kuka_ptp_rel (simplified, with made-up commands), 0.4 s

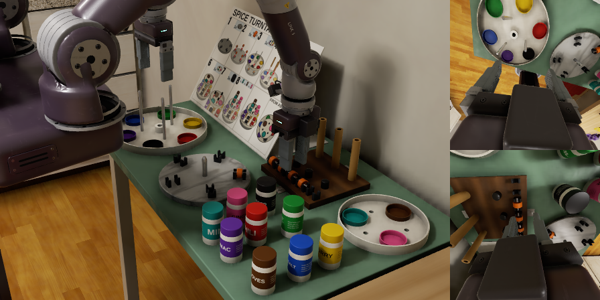R joints 6 51 20 82 1 27 82, 499 -234 84, 0 1 -100, -100 -2 0, 35. L joints -8 19 23 113 0 25 8, 388 143 202, 0 0 -100, 0 -100 0, 94. Torso joints 789. Base. Camera -275 -1000 704, 53 69 -48, 79 -61 0

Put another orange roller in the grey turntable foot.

R: PTP_REL {A1 2.06, A2 3.45, A3 -1.38, A4 -4.11, A5 0.35, A6 2.14, A7 6.06}
L: PTP_REL {A1 0.00, A2 -0.05, A3 0.02, A4 0.06, A5 0.00, A6 -0.04, A7 0.00}
